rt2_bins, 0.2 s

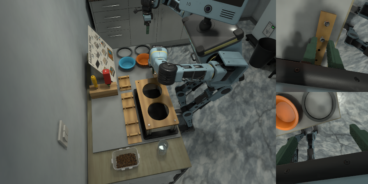R 415 -326 1054, 1 0 -100, 0 -100 0, 110. L 386 -13 881, 0 1 -100, -100 -8 0, 22. Base. Camera 600 867 1858, -5 -59 -81, -99 11 -2

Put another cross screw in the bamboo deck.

0 128 128 128 128 128 128 0 128 128 118 128 128 128 205 128 128 128
